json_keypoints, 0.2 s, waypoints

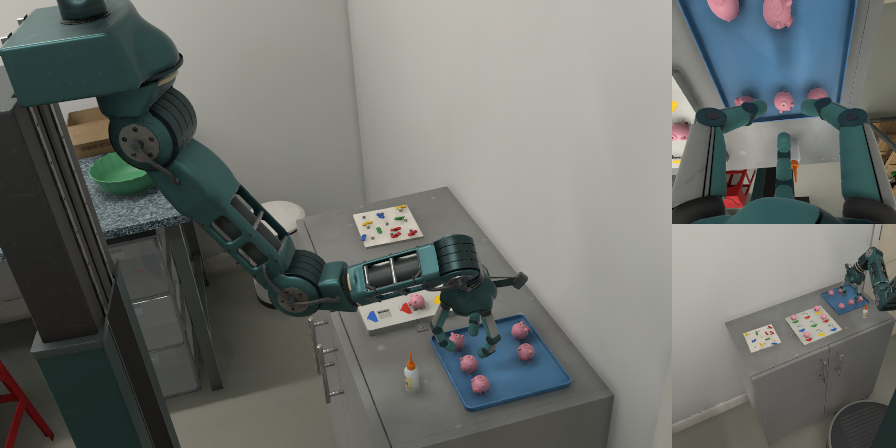R 538 -84 76, 0 0 -100, -54 -84 0, 47, tips 0 -32 152, 27 16 153, -28 16 152. Base. Camera 251 -992 943, 7 84 -53, 98 -15 -11
{"arm": {"points": [537.7, -83.6, 196.2, 556.0, -55.6, 76.2, 520.2, -112.0, 76.1], "thumb": [0.0, -31.6, 152.3], "index": [27.3, 15.8, 152.5], "middle": [-27.5, 15.9, 152.4]}, "base": [0.0, 0.0, 0.000]}

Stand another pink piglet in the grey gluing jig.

{"arm": {"points": [538.2, -83.0, 178.0, 554.7, -54.1, 58.0, 522.3, -112.1, 57.9], "thumb": [0.0, -31.7, 152.3], "index": [27.5, 15.7, 152.5], "middle": [-27.3, 15.6, 152.3]}}
